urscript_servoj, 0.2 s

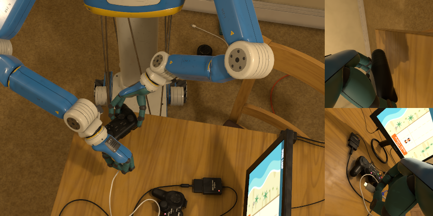R joints 39 42 -60 100 41 -39 -1, 554 -38 132, 27 0 -96, 45 89 13, 0, tips 17 39 106, 19 51 109, 7 46 62. L joints 73 30 -127 121 -24 -52 36, 362 -22 92, 75 -14 -64, 35 91 21, 64, tips 15 -8 125, 21 -82 125, 4 -91 125. Torso joints 711. Camera 1138 50 1492, -51 2 -86, 1 100 2
servoj([0.6786, 0.7367, -1.0513, 1.7494, 0.7188, -0.6822, -0.0129]) # right
rq_move(255) # right
set_thumb([0.017, 0.039, 0.106]) # right
set_index([0.019, 0.051, 0.109]) # right
set_middle([0.007, 0.046, 0.062]) # right
servoj([1.2674, 0.5287, -2.2101, 2.1067, -0.4236, -0.9034, 0.6360]) # left
rq_move(86) # left
set_thumb([0.015, -0.008, 0.125]) # left
set_index([0.021, -0.082, 0.125]) # left
set_middle([0.004, -0.091, 0.125]) # left
set_torso([0.711])

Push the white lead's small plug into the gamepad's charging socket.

servoj([0.7587, 0.7876, -1.1510, 1.7227, 0.9344, -0.5469, -0.2477]) # right
set_thumb([0.018, 0.046, 0.102]) # right
set_index([0.021, 0.044, 0.104]) # right
set_middle([0.007, 0.045, 0.064]) # right
servoj([1.3524, 0.5654, -2.2440, 2.0648, -0.5001, -0.6951, 0.6252]) # left
rq_move(125) # left
set_thumb([0.017, -0.047, 0.117]) # left
set_index([0.020, -0.058, 0.120]) # left
set_middle([0.004, -0.076, 0.123]) # left
